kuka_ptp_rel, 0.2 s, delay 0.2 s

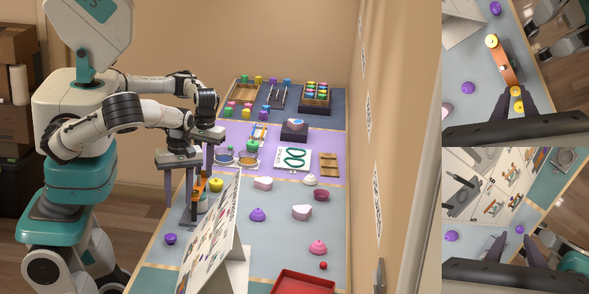R joints 133 37 -128 125 -65 66 144, 353 -160 148, 0 0 -100, -96 -30 0, 46. L joints 82 29 -76 107 86 -101 142, 415 91 119, 0 0 -100, -90 43 0, 27. Torso joints 350. Base. Camera 475 -1741 1049, 0 91 -42, 100 2 4

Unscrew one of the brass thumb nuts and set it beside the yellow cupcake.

L: PTP_REL {A1 0.00, A2 0.01, A3 0.01, A4 0.02, A5 0.00, A6 0.00, A7 0.20}
L: GRIP(37.0)
